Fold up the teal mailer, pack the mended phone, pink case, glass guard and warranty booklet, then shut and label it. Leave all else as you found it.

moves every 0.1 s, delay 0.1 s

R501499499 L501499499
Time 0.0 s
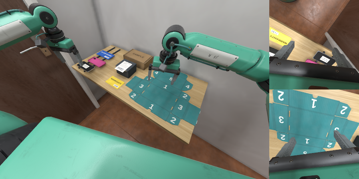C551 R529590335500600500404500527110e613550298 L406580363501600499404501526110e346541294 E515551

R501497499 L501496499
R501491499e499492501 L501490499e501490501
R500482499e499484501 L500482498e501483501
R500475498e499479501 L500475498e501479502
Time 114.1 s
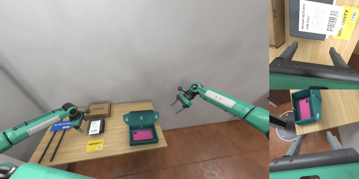C539 R567641361444582488491509599072e632582281 L390676347509600501511500401096e343596267 E510539

L442499514
L442499513500500500500
L442500513
L443504514
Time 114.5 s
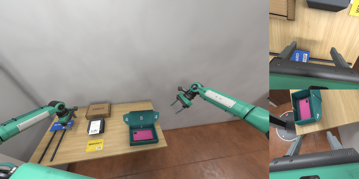C539 R567641361444582488491509599072e632582281 L365676354509600501512500401097e341591267 E510539

L445509513500499501504
L448518512
L454523511
L474517506
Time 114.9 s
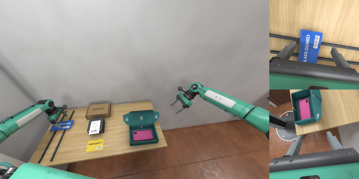C539 R567641362444582488491509599072e632582281 L340680360509600501513500401101e344597271 E510539

L492505501
hold
L502498498
hold
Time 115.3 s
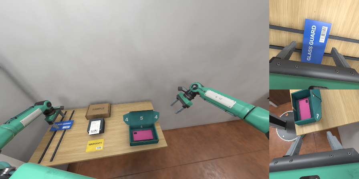C539 R568641361444582488491509599072e632582281 L333684362509600501513500401101e347600274 E510539

hold
hold
L502498499
L502498499
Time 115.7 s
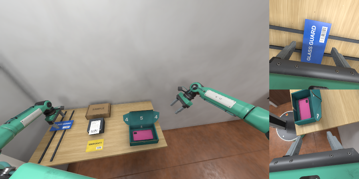C539 R567641361444582488491509599072e632582281 L333685362509600501513500401101e347601274 E510539

hold
hold
L494510497
L488521495
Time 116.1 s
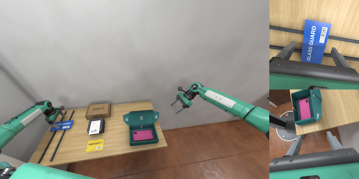C539 R567641361444582488491509599072e632582281 L333685362508600501513500401101e347601275 E510539

L491525496
L496522498
L500517499
L501512498
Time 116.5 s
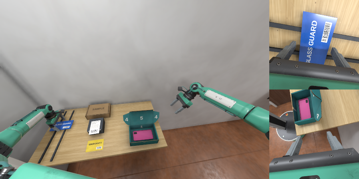C539 R567641361444582488491509599072e632582281 L329696361509600501513500401101e351606277 E510539

L501505499
L500500499
hold
L501499499500500500481
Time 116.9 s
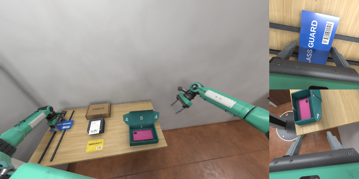C539 R567641361444582488491509599072e632582281 L329698361509600501513500401101e353608278 E510539

hold
hold
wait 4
L500498498
L500497498
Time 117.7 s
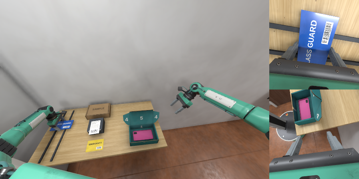C539 R567641361444582488491509599072e632582281 L329698361509600501513500401085e353608279 E510539

L500497498
hold
hold
hold
L501488499e495492499
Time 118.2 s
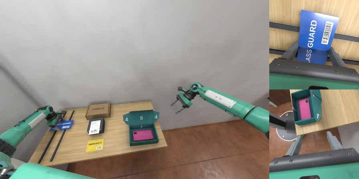C539 R567641361444582488491509599072e632582281 L329698361509600501513500401085e353608278 E510539

L501477498
L500465498
L502459497
L507459496
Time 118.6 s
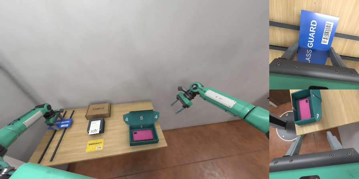C539 R567640361444582488491509599072e632581281 L329690361508600501513500401085e348602276 E510539

L515466495
L531477492
L546487488
L556495485
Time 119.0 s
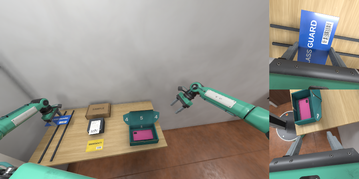C539 R568640361444582488491509599072e632581281 L336676359508600501513500401085e342592270 E510539

L559498485
L561499485
L561499485500501499500
L561499485e503507502
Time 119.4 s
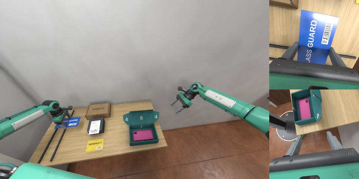C539 R567640361444582488491509599072e632581281 L361675353508600501513500401085e340589266 E510539

L561499485
L561498486
L560499485501501500500
L560499485
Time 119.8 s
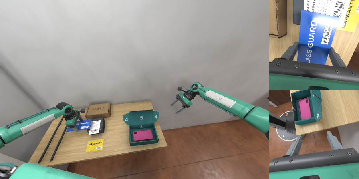C539 R567641361444582488491509599072e632582281 L387675347509600501512500401085e341593267 E510539

L560499485
L560499485
L560499486
L560499486
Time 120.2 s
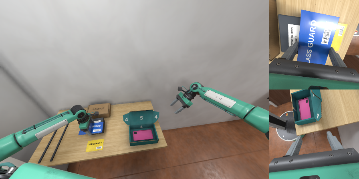C539 R567641361444582488491509599072e632582281 L413675340508600501511500401085e348606270 E510539

L560499487500501499500
L560499489e535533521
L559499491
L558499494
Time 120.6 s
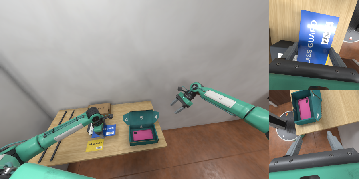C539 R567641361444582488491509599072e632582281 L439675335509600501510500401085e361621277 E510539

L558500496
L557500499
L557499500500501500500e550520524
L557499502e550516524
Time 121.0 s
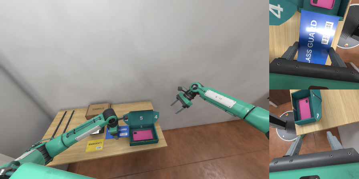C539 R567641361444582488491509599072e631582281 L464675333509600501510500401085e381634286 E510539

L556500503e551514521
L556500503e552511519
L556499503e553507518
L556499502e553504516
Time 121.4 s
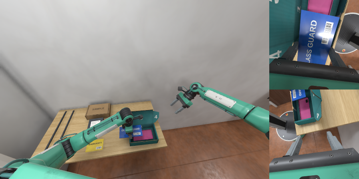C539 R567641361444582488491509599072e631581281 L489676334508600501509500400085e403640295 E510539

L552500502e549502513
L532499501501501499500
L510499500
L499499500500500499500
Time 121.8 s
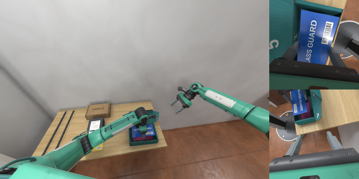C539 R567641361444582488491509599072e631581281 L510676335508600501509500400085e421641300 E510539

hold
L498501499
L499512500
L499523502
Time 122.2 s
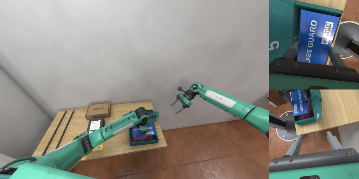C539 R567641361444582488491509599072e631581281 L510676335509600501509500400085e422641300 E510539

L499528502
L499528502
L499523501
L499517501e500500500
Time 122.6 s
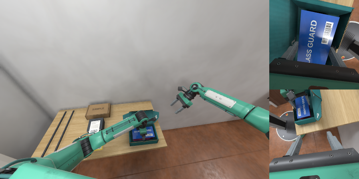C539 R567641361444582488491509599072e631581281 L510688336509600501509500400085e422644297 E510539

L499512500
L498508500500500500508
L499504499
hold
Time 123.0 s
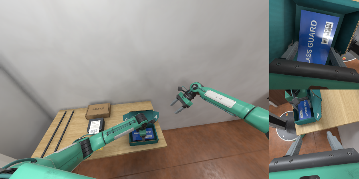C539 R567641361444582488491509599072e631581281 L510694337509600500509500400086e422644296 E510539

hold
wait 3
L498499500
L497500500
hold
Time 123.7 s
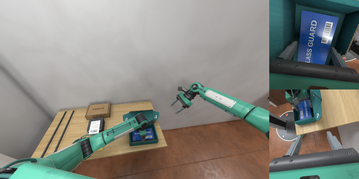C539 R567641361444582488491509599072e631581281 L510694337509600500509500400093e422644296 E510539

hold
hold
L499481499
L498464497
L492461496
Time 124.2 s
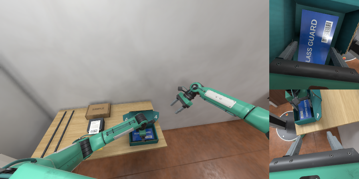C539 R567641361444582488491509599072e631581281 L509692337509600500509500400093e421644296 E510539

L482468494e486494506
L468478492e472495500
L455487490e460496492
L446494488500499500500e452495485
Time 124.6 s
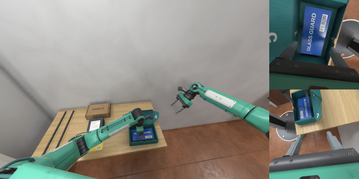C539 R567641361444582488491509599072e631581281 L502678335509600501508500400093e414642297 E510539

L442496488e448492481
L440498488e447488479
L440498488e446484478
L441498488e447480476
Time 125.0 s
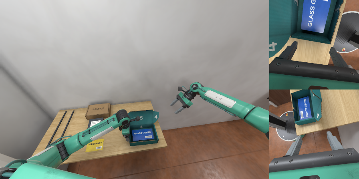C539 R567641361444582488491509599072e631581281 L478676331509600501509500400093e391638289 E510539

L441499487e448476475
L441499487500499501500e449471473
L441499487e451466473
L441499488e453460473
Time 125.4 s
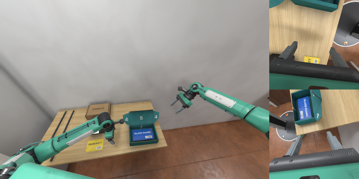C539 R567641361444582488491509599072e631582281 L452675326509600501510500400093e368628278 E510539

L441500487499499500503e455454474
L441501487
L442502487
L442504488
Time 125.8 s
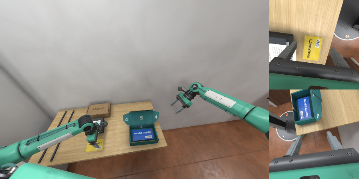C539 R567641362444582488491509599072e632582281 L427675321509600501511500401096e347607266 E510539

L446505489
L467503493
L489501497
hold
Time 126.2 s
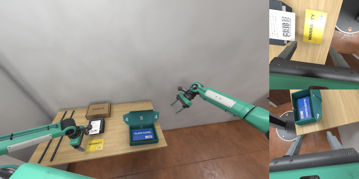C539 R567641362444582488491509599072e632582282 L406677317509600501511500401096e337583261 E510539

hold
hold
hold
L501499498
L501499498
